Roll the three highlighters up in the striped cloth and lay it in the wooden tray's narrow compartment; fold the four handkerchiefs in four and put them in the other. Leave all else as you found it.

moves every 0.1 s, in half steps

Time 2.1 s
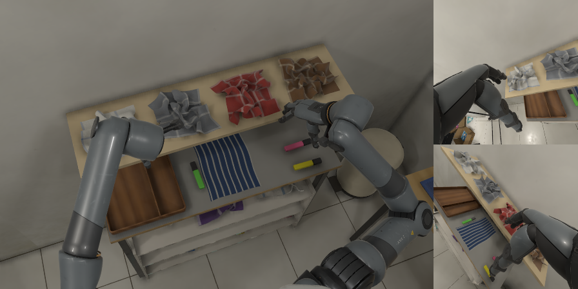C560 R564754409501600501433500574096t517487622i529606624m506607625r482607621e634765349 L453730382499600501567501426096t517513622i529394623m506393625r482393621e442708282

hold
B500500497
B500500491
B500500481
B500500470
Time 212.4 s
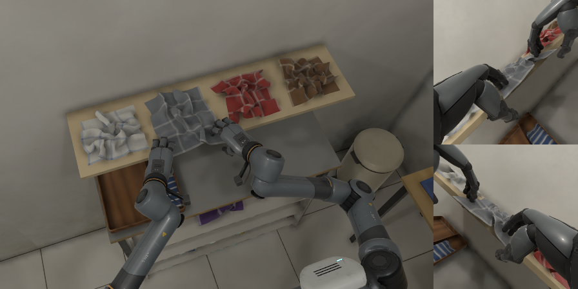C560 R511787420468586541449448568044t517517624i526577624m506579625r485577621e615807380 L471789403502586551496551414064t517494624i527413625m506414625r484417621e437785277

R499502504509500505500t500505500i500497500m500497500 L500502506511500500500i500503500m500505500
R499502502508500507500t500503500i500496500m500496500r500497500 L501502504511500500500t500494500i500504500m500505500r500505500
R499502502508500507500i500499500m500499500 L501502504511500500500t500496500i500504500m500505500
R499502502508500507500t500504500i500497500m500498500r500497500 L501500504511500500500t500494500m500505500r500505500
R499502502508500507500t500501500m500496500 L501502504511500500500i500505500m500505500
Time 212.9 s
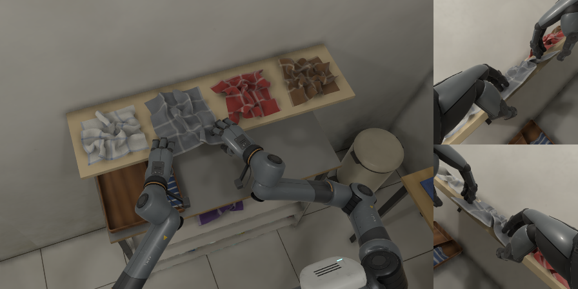C560 R510787421463580548452440564038t517521624i526574624m506576625r485573621e617810378 L471789405503580560496560420050t517487624i527420625m506422625r485423621e438791276

R499502504508500507500t500503500i500498500m500498500r500497500 L501502504511500500500t500494500i500505500m500505500r500505500
R499502504510500508500t500501500i500499500m500498500 L500500506511500500500i499506500m500505500
R499502502511500506500t500499500m500499500r500497500 L500500506511500500500t500496500i499506500m500505500r500505500
R499502502509500505500t500503500i500498500m500498500 L501502504511500500500t500496500i499506500m500504500
R499502504508500507500t500502500i500499500m500498500r500498500 L501500503511500500500t500495500i499506500m500504500r500504500
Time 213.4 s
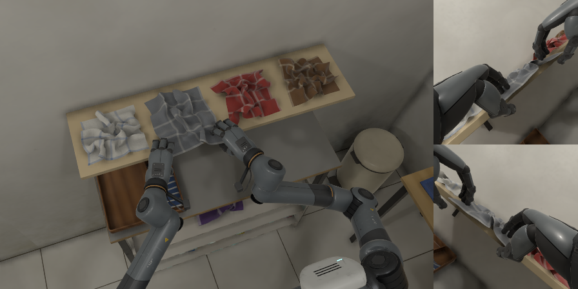C560 R510787422459573554456432558033t517523624i526571624m506572625r485570621e619813376 L470789407503574568497568426035t517481624i526428625m506429625r485430621e440799276

R499502502506500506500t500501500m500499500 L501500503509500499500t500495500r500502500
R500502500505500504500t500505499i500498500m500498500 L501500504507500498500t500498500m500501500
R500500500t499500500i500501500m500499500 Lt500494499i500504499m500502500
Rt500504499i500498500m500499500 Lt500498500i500500499m500501500
Rt500499500m500498500 Li500499500m500500499
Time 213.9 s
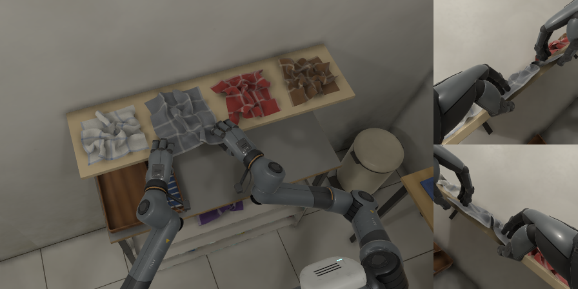C560 R509788422456570557458428556027t517527623i526570624m506570625r485568621e620815375 L470788407504570571497571430025t517474624i525434624m506433625r486432621e442803277

Rt500501500i500499500m500499500 Lm500499500
Rt500505499i500497499m500498499
R498496506t500499500i500499500m500499500 L501498504501500503500
R497494509t500502500i500498500m500499500r500498500 L499498508t500498500i500502500m500502500r500502500
R499496508t500498501i500501501 L500498506t500495499i500503499m500501500r500504500
R501498503501500498500t500501500r500495500 L500496500t500497500i500503500m500502500r500502500
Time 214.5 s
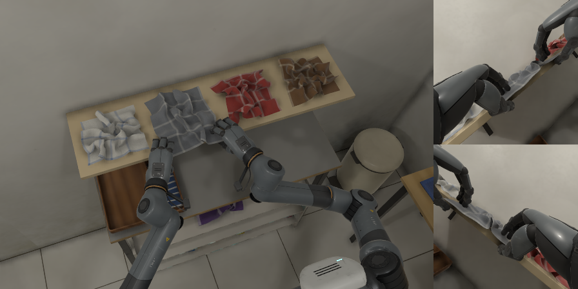C560 R509787423456570557458428556023t517528623i525567624m506568624r486567621e619814375 L470788409503570572497572430024t517473624i525433625m506433624r486433621e442804278

Rt501507498i500496499m500498499 Lt500496499i500503499r500505500
R501496498498500499500t500502500i500496500m500496500r500498500 L501494496498500499500t501490498i500506499m500503499r500505500
R501496498t500502500i500498500m500499500r500498500 L501494498t500499500i500501500m500501500r500502500
R501496498498500499500t500506499i500497499m500499500 L499496497497500501500t500495499i500502500m500502500r500503500
R501496498499500497500t501514496i499492498m500497499r500497500e502488507 L499496497497500501500t499503501i500499501r500499500
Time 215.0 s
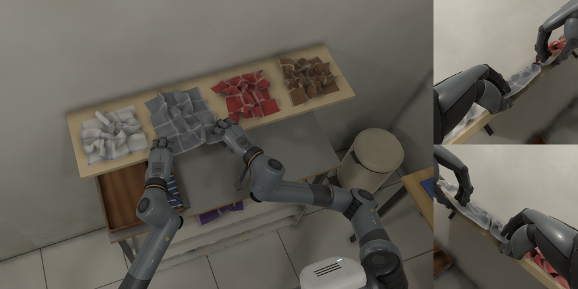C560 R509786423457571556457429557016t517532623i525564624m506566624r486563621e619814376 L470787408503571571497571429014t517467623i525437624m506435624r486438621e441802277

R501494496499500497500 L501494498t499500500m500501500r500503500
R503494499498500499500t500504499i500498500m500498500r500498500 L501496498498500499500t500494499i500504499m500502499
R502496501498500499500t500498501i500502501r500498500 L499498497496500499500t500499501i500503500m500504500r500501500
Rr500498500 Lt500499500i500502500m500501500r500502500
R502500501498500499500m500499500r500498500 L501498498497500501500t500502501m500500501r500501500
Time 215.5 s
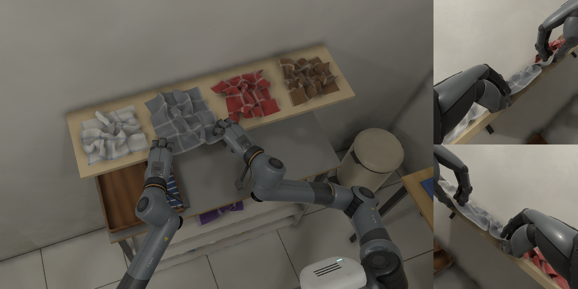C560 R510785423458572555456431557007t518538621i525560624m506563624r486560621e619812377 L470786407503572569497569428009t517465623i525440624m506439624r486440621e440799277

R503498499t500501500i500499500 L501496498r500502500
R503496497499500497500t500503500i500498500m500498500r500499500 L501496498t500495499i500503499m500502500r500503500
R501498496499500497500t500504499i500497499r500499500 L501498498498500499500t500499500i500502500r500501500
R501498498498500499500t499496502i500501501m500500501r500498500 L499498497t500496500i500504500m500505500r500503500
R501498498498500499500t499498502i500498501m500497501r500495500 L499498496498500499500m500505500r501506500
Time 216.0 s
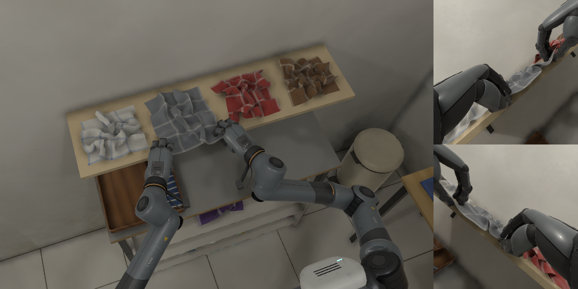C560 R510785422459573554456432559003t518540622i525558623m506561624r486558621e619811377 L470786407503573568497568427006t517463623i524442624m506440624r487443621e440797277

R501498496m500496501 L501498496497500501500t500497500i500504500m500505500
R501498496498500499500t500503501i500496500m500495500r500495500 Lt500496500i500504500m500505500r501506500
Rt500504500i500495500m500494500r500495500 Li500504500m500505500r500505499
Rt500505500i500495500m500494500r500495500 L501500498t500496500i500505500m500505500
Rt500505500i499495500m500494500r500496500 Lt500494500i499506500m500506500
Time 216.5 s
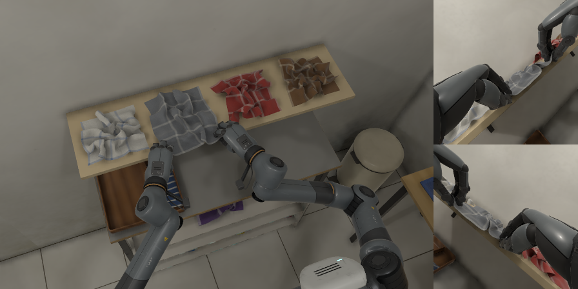C560 R510784422459574553455433559000t517539624i524555625m506554625r487550621e619811377 L470785406502574567496567426000t517461624i524446625m506447625r487452621e439796276

Rt500506500i499493499m500494500 Li499507498m500506499
Rt500506499i500495499m500498499 Lt501490497m500504498
Rt501513496i499491497m500496498 Lt502481493i499511496m500507496
Rt502521492i499487495m500493496 Lt503473489i499514494m500510495
Rt503526490i499485494m500492496
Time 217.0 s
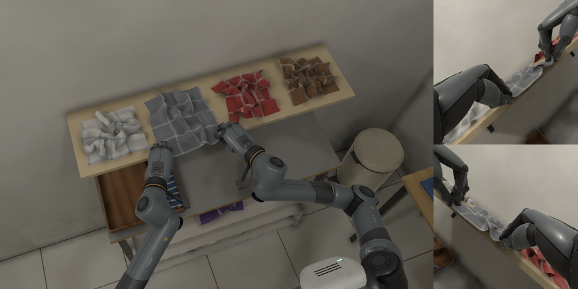C560 R510784422459574553455433559000t516540625i524551625m506551625r487548621e619811377 L470785406502574567496567426000t516462625i524450625m506449625r487452621e439796276

hold
Lt504473490
hold
L499502502
R502492501 L498492499
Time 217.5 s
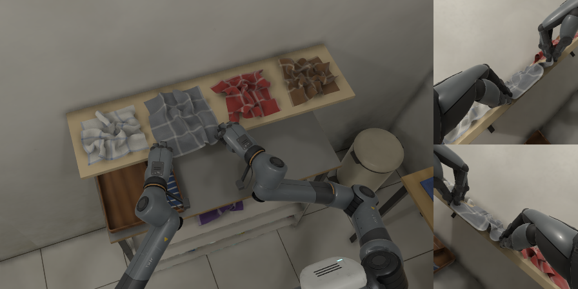C560 R510784421459574553455433559000t515540625i524550625m506551625r487548621e619811377 L470785406503574567496567426000t515461625i524452624m506449626r487452621e439796276

R506478500501500498500 L499480497499500497500
R510460497 L498460493
R513446494 L499446491e489454494
R515438495 L500436489
R516436497500498500500 L499436491
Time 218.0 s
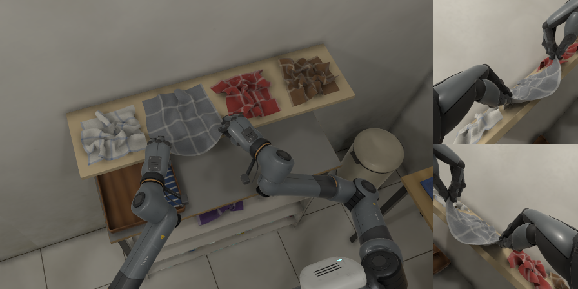C560 R513771421460574553455433559000t515541625i524550625m506551625r487548621e618805380 L470772404503574567497567426000t514461625i524452624m506449626r487452621e437787276

R514438496502498501500 L498438493503500499500
R513440498e497466514 L498438493
R513440498501500503500e500466513 L499436491502500501500
R514438496503498503500 L500436489504500501500
R517438495 L501438490
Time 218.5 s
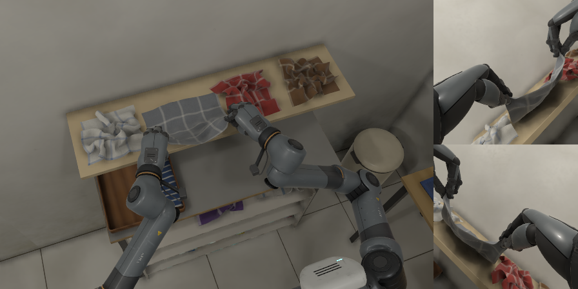C560 R517754420458573554455431557000t515540625i524550625m506551625r487548621e617797384 L470755402503573568497569427000t514461625i524452624m506449626r487452621e436777276

R517440495502500501500 L503440491503500499500
R517440493502500501500 L506440489503500499500
R520440492501498503500 L508440488503500499500
R520440490503498503500 L514440486504500501500
R521440488 L515440486
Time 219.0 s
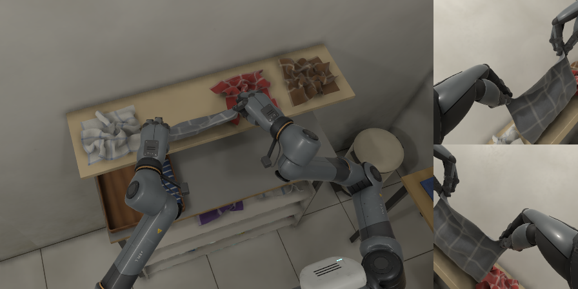C560 R522738418456571555455429555000t515540625i524550625m506551625r487548621e616788386 L472739399503571570497570429000t514461625i524452624m506449626r487452621e437770278

R520440486 L516440484502500501500
R519442488502500501500 L518442485503500499500
R517452489502498501500e505472504 L515452486503500499500
R514464490501498503500e508476503 L512464489
R508478494e504486501 L508478494
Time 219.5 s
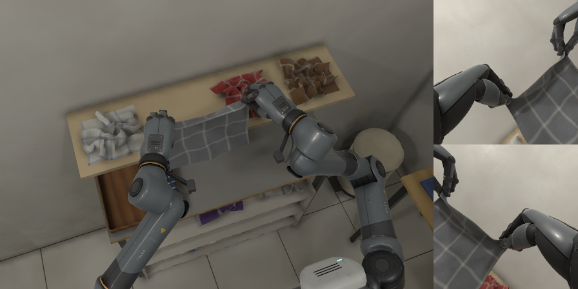C560 R527725414455570556455428554000t515540625i524550625m506551625r487548621e616780387 L476726396503570571497571430000t514461625i524452624m506449626r487452621e437765281

Re496496501
hold
L498502499
hold
R503500499
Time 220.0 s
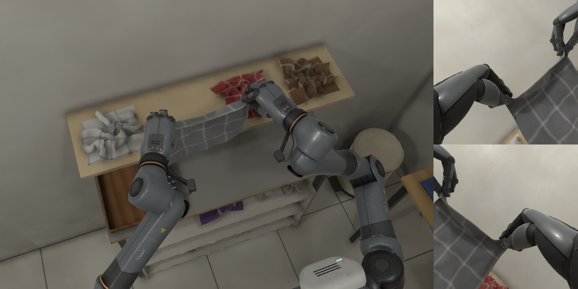C560 R527725414454570555456428554000t515540625i524550625m506551625r487548621e616779387 L476726396504570571497571430000t514461625i524452624m506449626r487452621e437765282

hold
hold
hold
hold
hold
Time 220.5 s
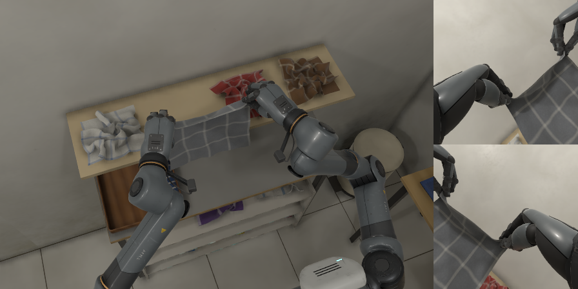C560 R527725414454570555456428554000t515540625i524550625m506551625r487548621e616779387 L476726396504570571497571430000t514461625i524452624m506449626r487452621e437765282

hold
hold
hold
hold
hold
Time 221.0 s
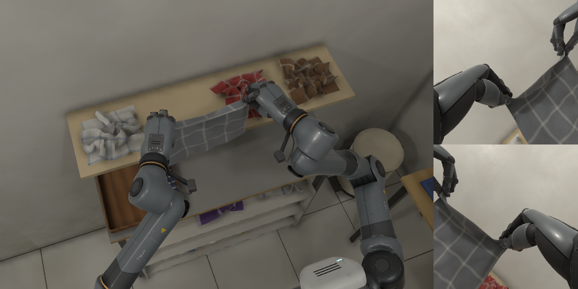C560 R527725414454570555456428554000t515540625i524550625m506551625r487548621e616779387 L476726396504570571497571430000t514461625i524452624m506449626r487452621e437765282

hold
hold
hold
hold
hold
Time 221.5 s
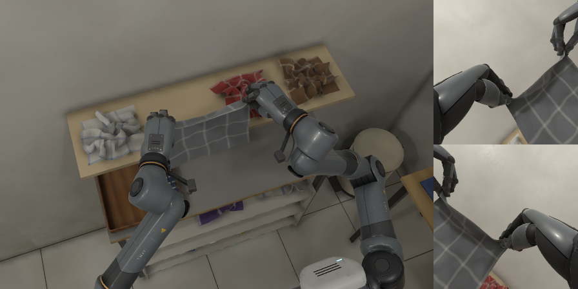C560 R527725414454570555456428554000t515540625i524550625m506551625r487548621e616779387 L476726396504570571497571430000t514461625i524452624m506449626r487452621e437765282

hold
hold
hold
hold
hold
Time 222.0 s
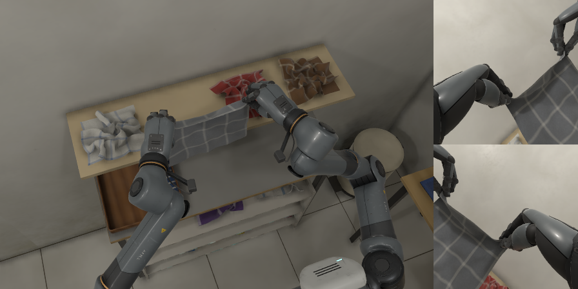C560 R527725414454570555456428554000t515540625i524550625m506551625r487548621e616779387 L476726396504570571497571430000t514461625i524452624m506449626r487452621e437765282

hold
hold
hold
hold
hold
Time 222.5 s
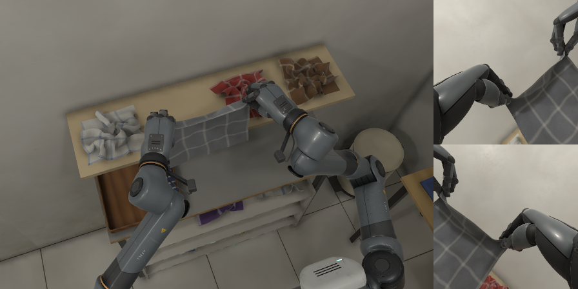C560 R527725414454570555456428554000t515540625i524550625m506551625r487548621e616779387 L476726396504570571497571430000t514461625i524452624m506449626r487452621e437765282

hold
hold
hold
hold
hold
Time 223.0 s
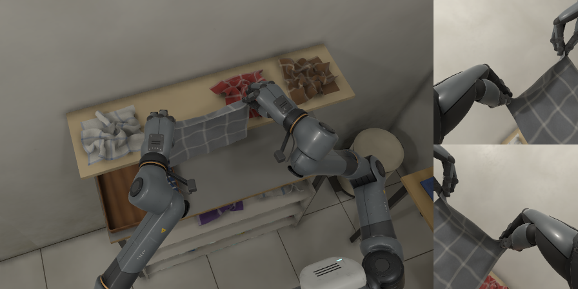C560 R527725414454570555456428554000t515540625i524550625m506551625r487548621e616779387 L476726396504570571497571430000t514461625i524452624m506449626r487452621e437765282

hold
hold
hold
hold
hold
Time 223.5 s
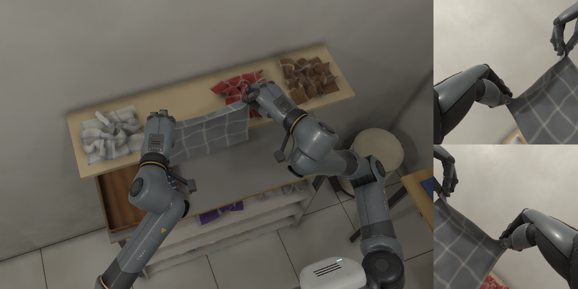C560 R527725414454570555456428554000t515540625i524550625m506551625r487548621e616779387 L476726396504570571497571430000t514461625i524452624m506449626r487452621e437765282

R518504504 L518504504
R537510509502500501500 L535510508
R559520514503500503500 L557518514502500501500
R576526519503498503500 L572526517e504508542
R581530518503498503500 L578530519e507508551
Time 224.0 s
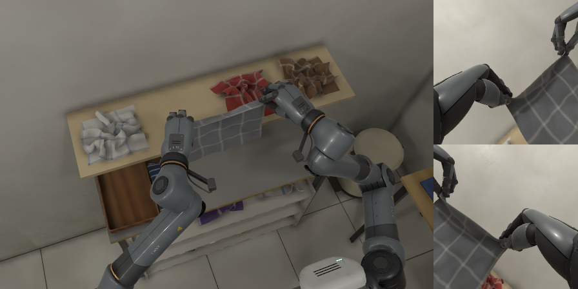C560 R541729418453567557456426551000t515540625i524550625m506551625r487548621e625787385 L489730399504569572497572431000t514461625i524452624m506450626r487452621e438766289

R579532517503498503500 L576532518500498500500e510510556
R575534516505498504500 L573534515
R574536518505498504500 L572536517501498503500
R574538518505498504500 L572538517
R574540518504498506500 L572540517500498500500
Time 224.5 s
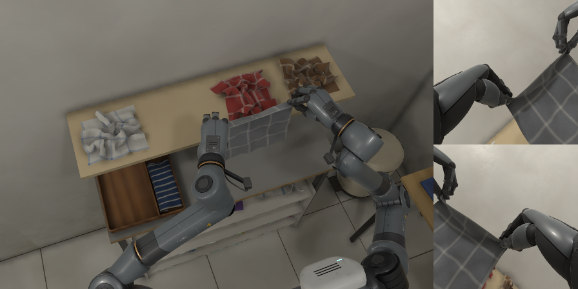C560 R561739422449563559458422547000t515540625i524550625m506551625r487548621e641803375 L509740403502569573498573432000t514461625i524452624m506450626r487452621e442770305

R574542518504498506500 L571542516500498500500
R572544517504498506500 L569544516502498501500
R571544516506498506500 L569544514502498501500e531512556
R568544518507498505500 L569544516e536510555
R568548518507498505500 L567546515499498502500e540512555
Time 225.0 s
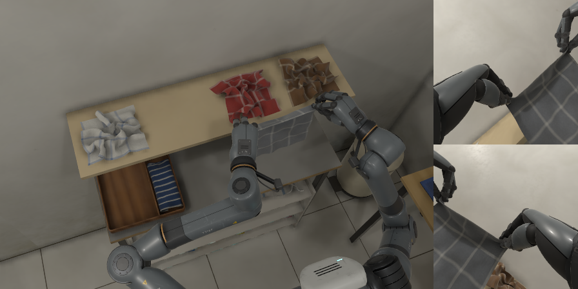C560 R580751427444556561461417541000t515540625i524550625m506551625r487548621e650820358 L528752408501568573500574432000t514461625i524452624m506450626r487452621e450774321

R568552518506498506500 L565550514e541514551
R566552517506498506500 L565550514500498500500e545518548
R566554517506498506500 L563554514502496501500e544516543
R564556516507498509500 L564554512502496501500
R562558516507498509500 L561556513500496500500
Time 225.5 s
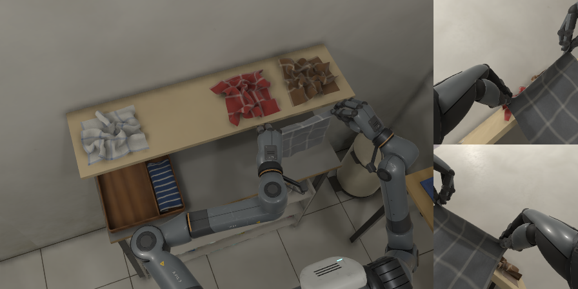C560 R598766432438548563467412534000t515540625i524550625m506550625r487548621e653831340 L546766412498567574502574433000t514461625i524452624m506450626r487452621e463779334

R562558516508498507500 L560558515
R560558515508496507500 L559558514500496500500
R556560516508496507500e479524469 L557558512502496501500e551518529
R554562515507496509500 L555560511502496501500e549518524
R552566516507496509500 L553562512500496500500e551518522
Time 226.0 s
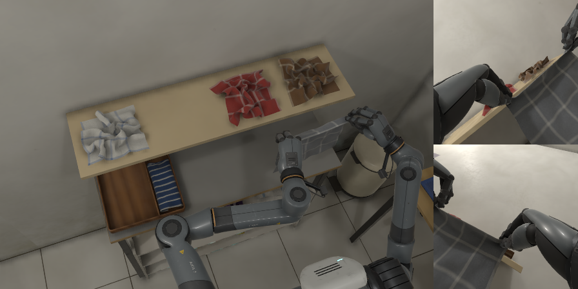C560 R614782436433537564473407526000t515540625i524550625m506550625r487548621e649838329 L562783415495567574504574433000t514461625i524451624m506450626r487452621e477785343

R549566517510496508500 L550564514500496500500
R544566524509494510500 L550564514502496501500
R537568532507494509500 L547566512504496501500
R528568540507494509500 L543566511504496499500e548522508
R521566543507492509500 L537564509504496499500e549522507
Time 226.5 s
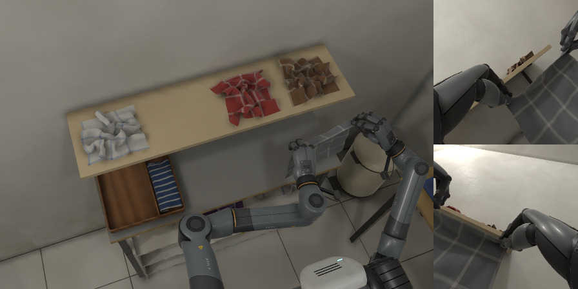C560 R624800445426525563481403517000t515540625i524549625m506550625r487548621e641841333 L575800419492565576507576435000t514461625i524452624m506450626r487452621e491791347

R513554536508494507500 L529550508502496501500e535516504
R508538526504496506500 L519538507502498501500
R504518514501498503500 L508518501
L501504498
hold
